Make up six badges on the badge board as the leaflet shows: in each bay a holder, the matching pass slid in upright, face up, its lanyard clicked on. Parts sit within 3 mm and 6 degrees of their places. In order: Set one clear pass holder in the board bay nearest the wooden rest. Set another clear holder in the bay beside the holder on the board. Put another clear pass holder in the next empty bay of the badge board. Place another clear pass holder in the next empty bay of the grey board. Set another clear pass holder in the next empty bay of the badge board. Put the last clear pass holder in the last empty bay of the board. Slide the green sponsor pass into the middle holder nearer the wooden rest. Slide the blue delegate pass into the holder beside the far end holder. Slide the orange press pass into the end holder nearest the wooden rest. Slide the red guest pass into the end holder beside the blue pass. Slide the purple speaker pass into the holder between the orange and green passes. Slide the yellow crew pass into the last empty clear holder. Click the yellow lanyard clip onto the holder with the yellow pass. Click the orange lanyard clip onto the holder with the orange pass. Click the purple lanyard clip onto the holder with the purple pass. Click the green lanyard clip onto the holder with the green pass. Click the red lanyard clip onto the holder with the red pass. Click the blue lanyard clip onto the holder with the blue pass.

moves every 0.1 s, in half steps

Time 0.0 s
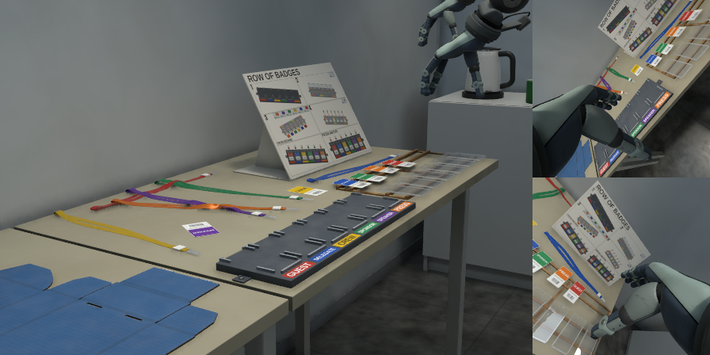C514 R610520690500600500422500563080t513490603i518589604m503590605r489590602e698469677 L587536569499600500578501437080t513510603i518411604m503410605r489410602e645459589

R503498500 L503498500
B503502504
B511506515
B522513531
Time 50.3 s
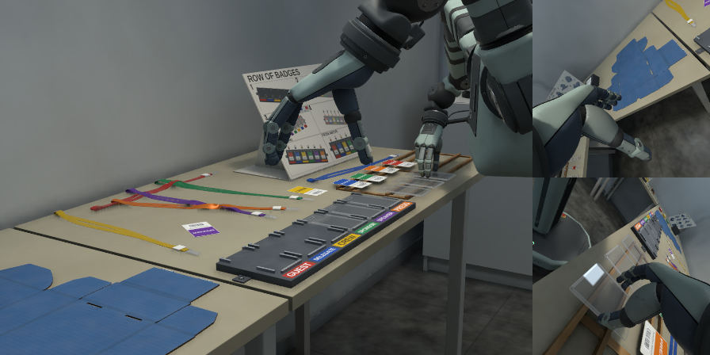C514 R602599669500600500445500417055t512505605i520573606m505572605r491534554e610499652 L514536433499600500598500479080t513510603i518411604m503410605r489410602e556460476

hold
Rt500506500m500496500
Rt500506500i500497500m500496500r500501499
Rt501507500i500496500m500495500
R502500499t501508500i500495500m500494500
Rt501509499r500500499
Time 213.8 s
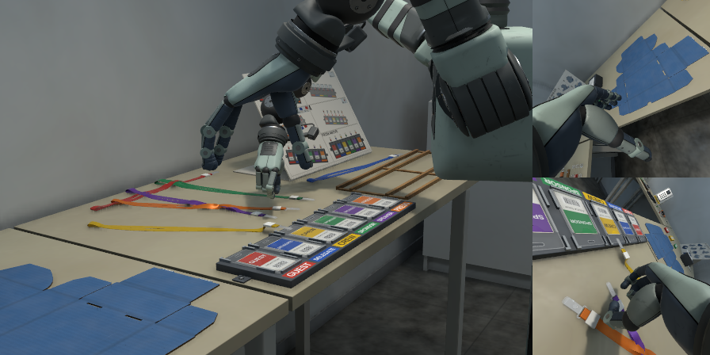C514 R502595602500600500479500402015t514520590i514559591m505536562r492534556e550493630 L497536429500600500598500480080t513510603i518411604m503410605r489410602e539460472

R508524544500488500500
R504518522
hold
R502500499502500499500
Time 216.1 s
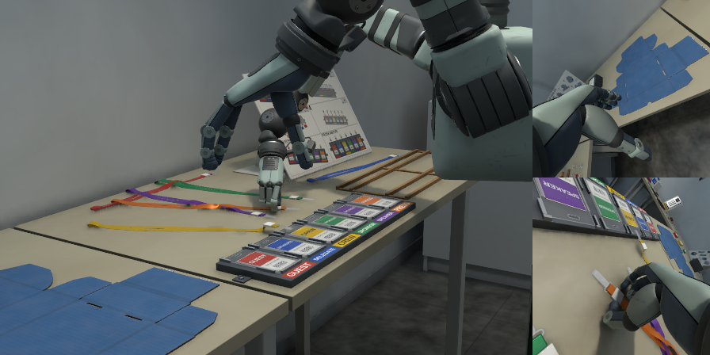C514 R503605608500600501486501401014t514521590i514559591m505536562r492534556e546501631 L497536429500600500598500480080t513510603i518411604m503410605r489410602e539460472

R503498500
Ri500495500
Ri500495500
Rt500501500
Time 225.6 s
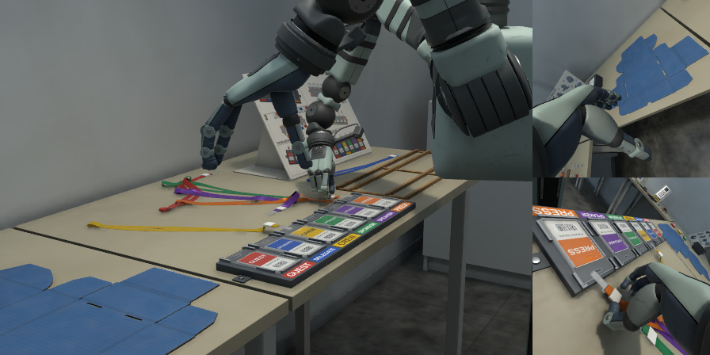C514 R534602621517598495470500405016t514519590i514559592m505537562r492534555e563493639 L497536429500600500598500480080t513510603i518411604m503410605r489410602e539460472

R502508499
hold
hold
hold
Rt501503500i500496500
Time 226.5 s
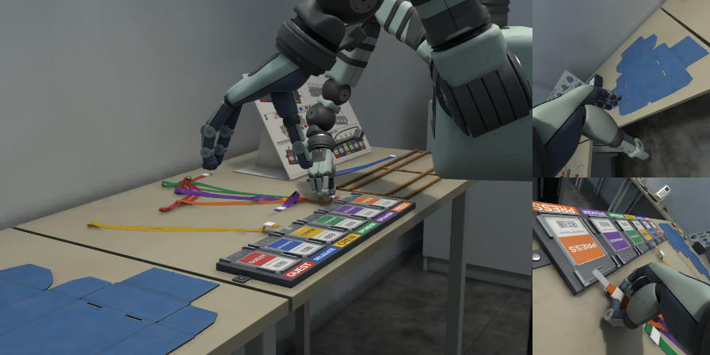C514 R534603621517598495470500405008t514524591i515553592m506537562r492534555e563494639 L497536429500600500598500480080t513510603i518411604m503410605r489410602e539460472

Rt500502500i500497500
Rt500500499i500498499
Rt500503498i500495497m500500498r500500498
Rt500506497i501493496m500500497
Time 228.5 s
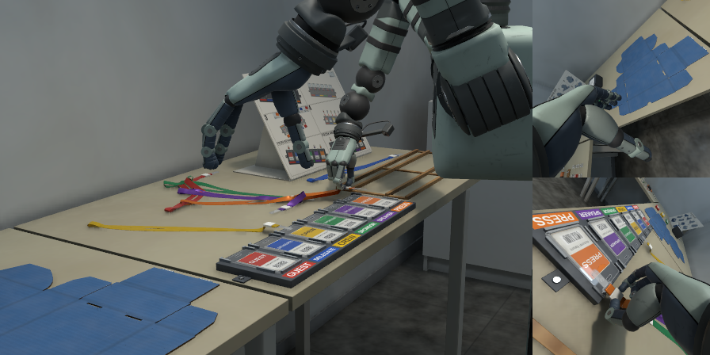C514 R543598623503600499446501416008t515524591i515551592m506538553r492536547e579486641 L497536429499600500598500480080t513510603i518411604m503410605r489410602e539459472

R502496499502510506500e498492494
R473502490501504502500
R456508488
R454508489
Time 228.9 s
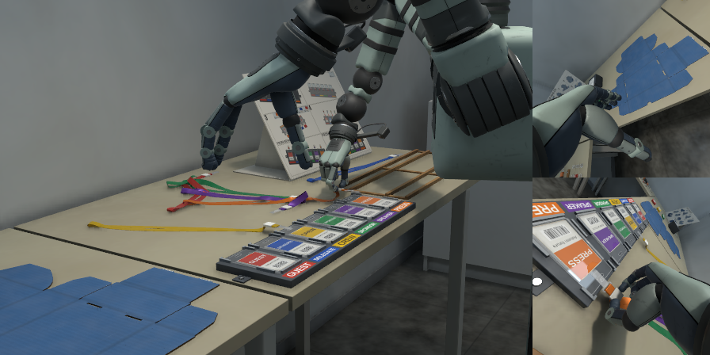C514 R537599622502600500444501417008t515524591i515551592m506538553r492536547e577487640 L497536429500600500598500480080t513510603i518411604m503410605r489410602e539460472

R467506489
R485502494
hold
hold
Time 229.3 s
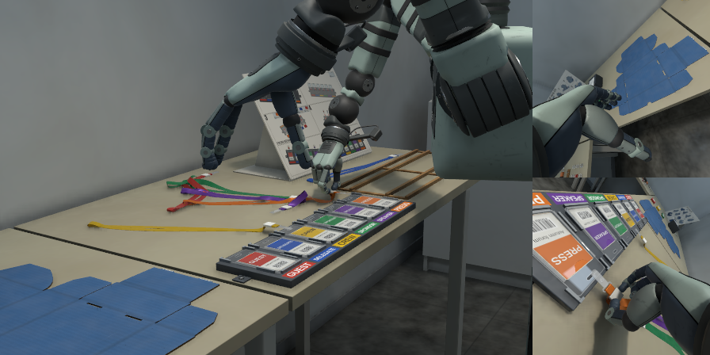C514 R534599621502600500444501417008t515524591i515551592m506538553r492536547e574488641 L497536429499600500598500480080t513510603i518411604m503410605r489410602e539460472

hold
R503500500502498503500
R504502502505498506500
R503508500504498505500
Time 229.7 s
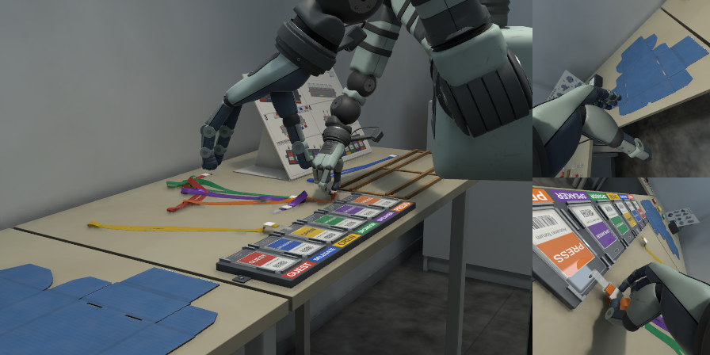C514 R534600621499600502445501417008t515524591i515551592m506538553r492536547e575488641 L497536429500600500598500480080t513510603i518411604m503410605r489410602e539460472

R502510499
R502508499
hold
hold
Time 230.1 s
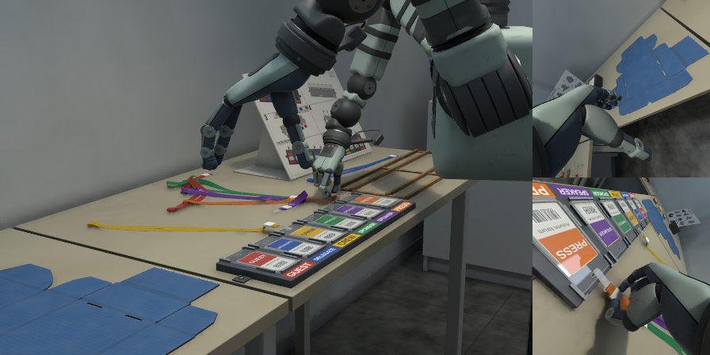C514 R534601621499600502445501417008t515524591i515551592m506538553r492536547e574489641 L497536429500600500598500480080t513510603i518411604m503410605r489410602e539460472

hold
hold
hold
hold
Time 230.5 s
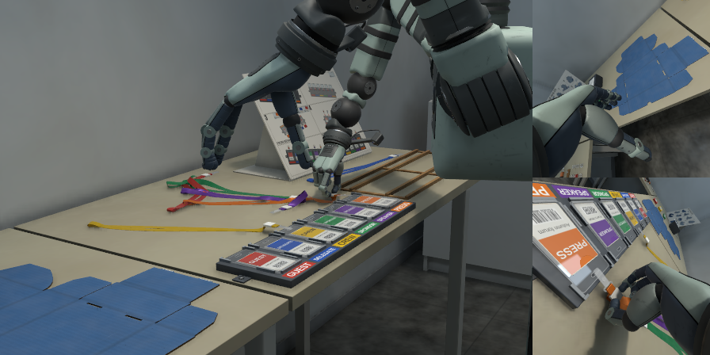C514 R534601621499600502445501417008t515524591i515551592m506538553r492536547e574489641 L497536429500600500598500480080t513510603i518411604m503410605r489410602e539460472

hold
hold
R502496499508500507500
R503494498517502513500
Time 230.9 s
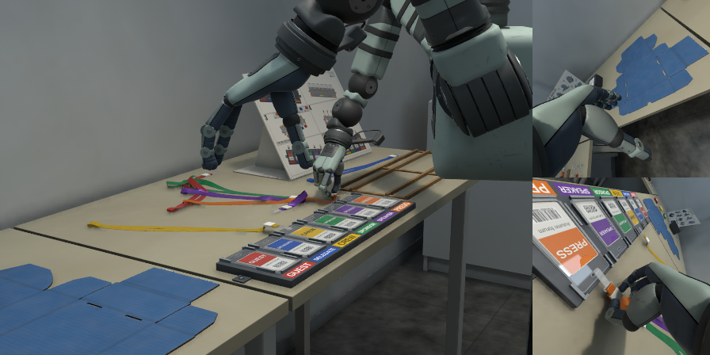C514 R534601621496600505445502417008t515524591i515551592m506538553r492536547e574489641 L497536429500600500598500480080t513510603i518411604m503410605r489410602e539460472

R502494496521502515500
R502494496520502513500
R500500497512502509500
R502504499
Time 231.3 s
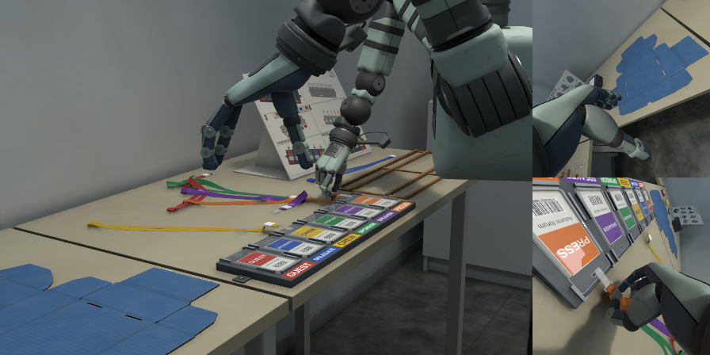C514 R534600621489598516443507418008t514524591i515551592m506538553r492536547e575486640 L497536429499600500598500480080t513510603i518411604m503410605r489410602e539460472

R502506499
hold
hold
hold
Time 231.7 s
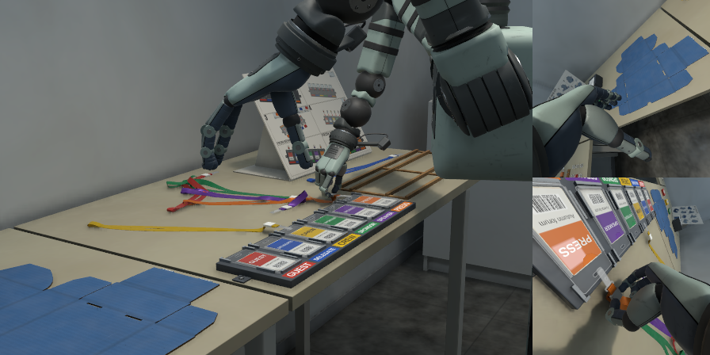C514 R534601621489598516443507418008t514524591i515551592m506538553r492536547e575487640 L497536429500600500598500480080t513510603i518411604m503410605r489410602e539460472

R503494500504494505500
R503492500508488507500
R503498500
R502504499
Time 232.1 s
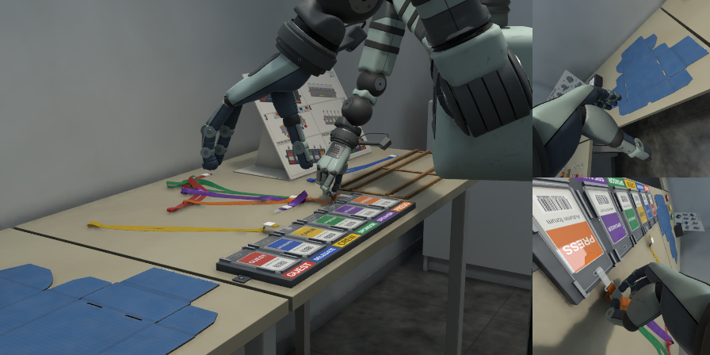C514 R534601621485597519447508416007t514524591i515551592m506538553r492536547e575486640 L497536429499600500598500480080t513510603i518411604m503410605r489410602e539460472

R502504499
hold
hold
Rt500503498i501496498
Rt501500500i500499500
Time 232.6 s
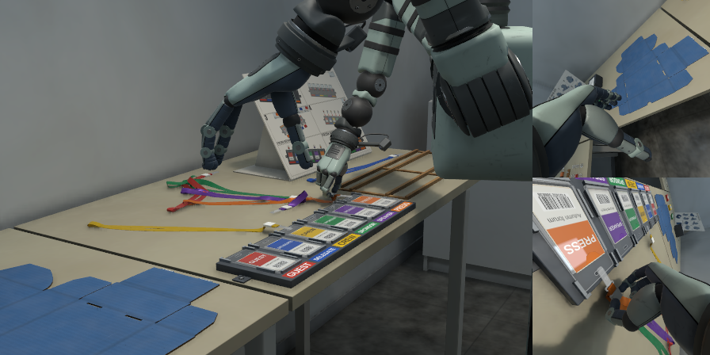C514 R534601621485597519447508416008t514524591i515551592m506538553r492536547e575487640 L497536429500600500598500480080t513510603i518411604m503410605r489410602e539460472

Rt500499500i500501500
hold
Rt500498500i500502500
hold
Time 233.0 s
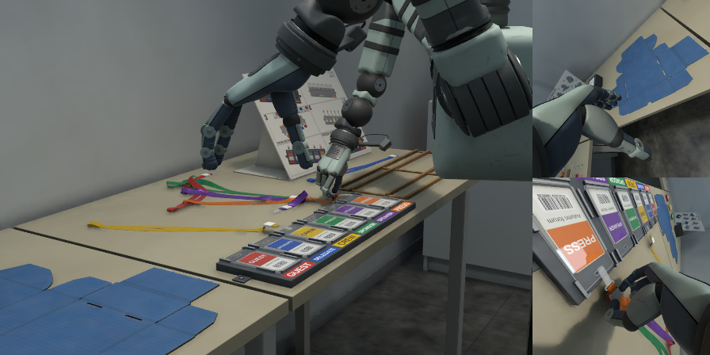C514 R534601621485597519447508416010t515523591i515553592m506538553r492536547e575487640 L497536429500600500598500480080t513510603i518411604m503410605r489410602e539460472

Rt499495500i499507499m500499503r500499502
Rm500500505r500498505
Rt499498500m500500505r500498507
Rm500500505
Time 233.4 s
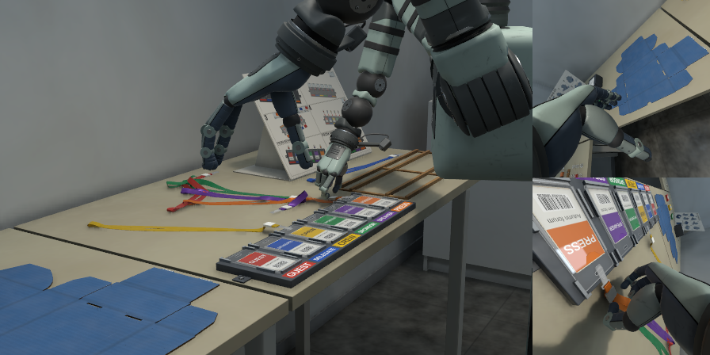C514 R534601621485597519447508416017t514519591i514559591m506537557r492534552e575487640 L497536429500600500598500480080t513510603i518411604m503410605r489410602e539460472

R503496500t500501500m500500505r500500504
R504492502
R504486502m500500503
R503480500
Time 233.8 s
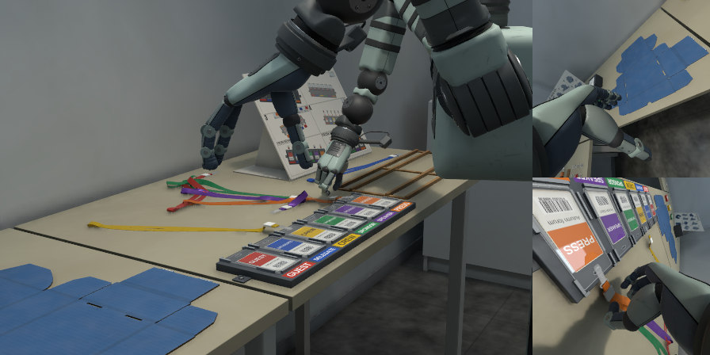C514 R534599622485597519447508415016t514520591i514559591m506537562r492534555e576485639 L497536429500600500598500480080t513510603i518411604m503410605r489410602e539460472

R502480499
hold
hold
hold
hold
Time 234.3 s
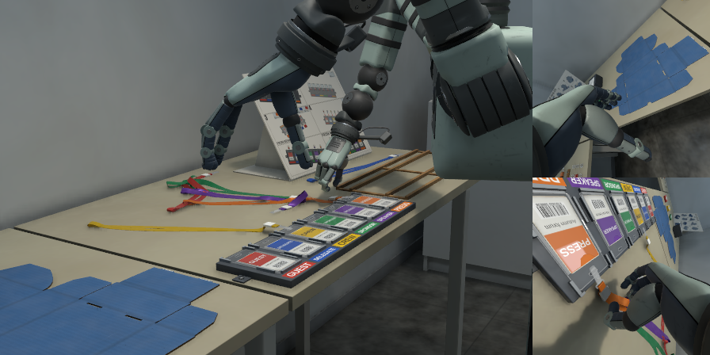C514 R534597622485597519447508416016t514520591i514559591m506537563r492534555e576483638 L497536429500600500598500480080t513510603i518411604m503410605r489410602e539460472

R502486499
R502474499
R502484499494502495500
R503504500486502488500
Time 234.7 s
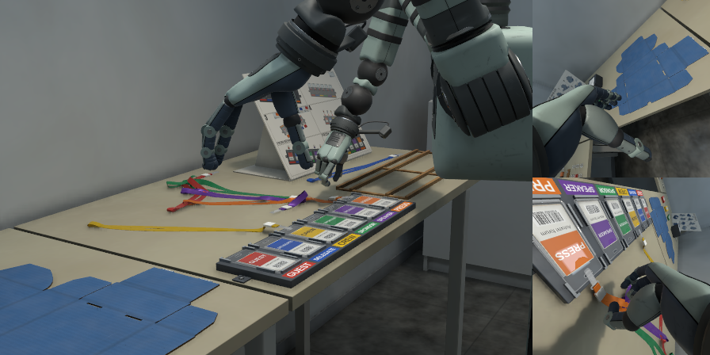C514 R534594621488598516447507416016t514520591i514559591m506537563r492534555e577481636 L497536429499600500598500480080t513510603i518411604m503410605r489410602e539460472

R500518503481504484500
R501520504478506484500
R501516502482504486500
R503512500487502490500
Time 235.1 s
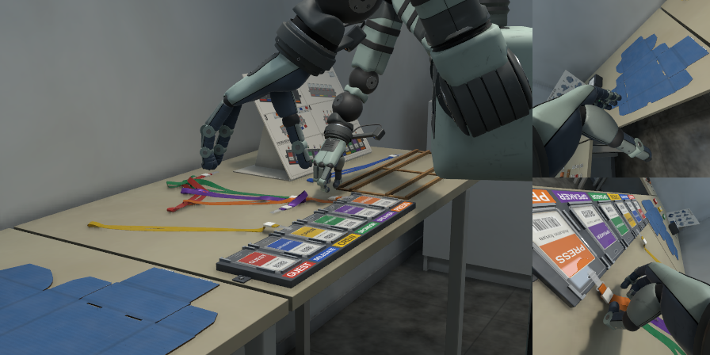C514 R535598622499600502445501417016t514520591i514559591m506537563r492534555e575486639 L497536429500600500598500480080t513510603i518411604m503410605r489410602e539460472

hold
hold
hold
hold
R500502497494500492500
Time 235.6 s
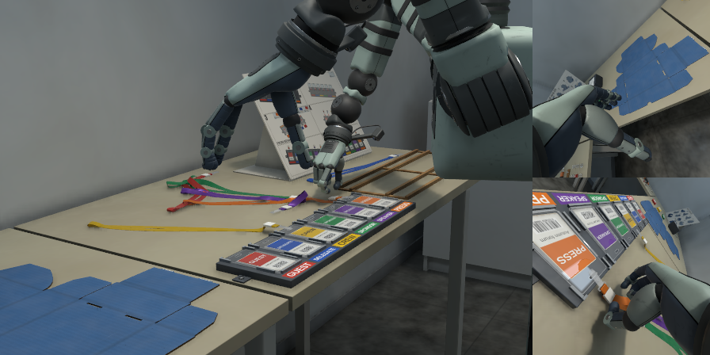C514 R535599621501600500445501417016t514520591i514559591m506537563r492534555e574487640 L497536429499600500598500480080t513510603i518411604m503410605r489410602e539460472

R501504494487500482500
R502506496485498479500
R503508498486498481500
R503512498490500487500
